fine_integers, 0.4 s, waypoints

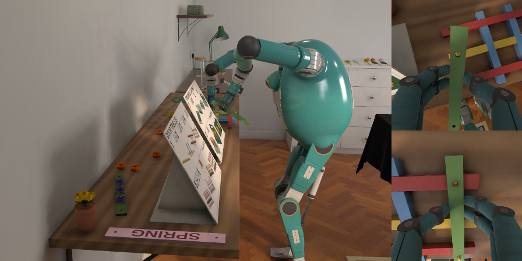R 484 -210 25, -1 -1 -100, 1 -100 1, 16, tips 0 -17 145, 12 16 146, -12 16 145. L 399 93 113, 39 -16 -91, -33 -94 3, 16, tips 0 17 145, 12 -16 146, -12 -16 146. Base. Camera 365 2224 582, 8 -96 -27, -100 -9 1
48372,-21030,2503,31345,230,-148,1616,0,-1710,14458,1151,1627,14566,-1152,1605,14544,39945,9271,11260,29379,-4889,6370,1634,0,1696,14473,1152,-1649,14612,-1152,-1647,14606,0,0,0

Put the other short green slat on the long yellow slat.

48389,-21037,1497,31346,229,-145,119,0,237,13623,1151,25,13958,-1152,-158,13770,39934,9269,11263,29380,-4890,6364,192,0,-85,13646,1151,-236,14107,-1152,-236,14095,-1,27,1
